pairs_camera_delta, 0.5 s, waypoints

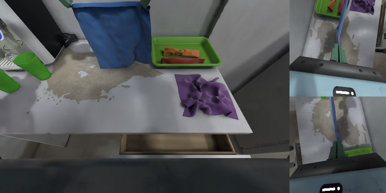R 1 -283 307, -57 36 74, 0 -90 43, 2. L -232 -284 306, 57 35 74, 1 90 -43, 2. Base. Head 0 57. Camera 495, 0 -54 -84

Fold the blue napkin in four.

R: position x=+0 y=-20 z=-2 rotation rx=+2.5 ry=+0.0 rz=-0.1 grip=+2 | L: position x=-1 y=-20 z=-1 rotation rx=+2.6 ry=+0.0 rz=-0.2 grip=+2 | base forward=+0 left=+0 turn_left=+0.0 | head pan=-0.1 tilt=-0.1
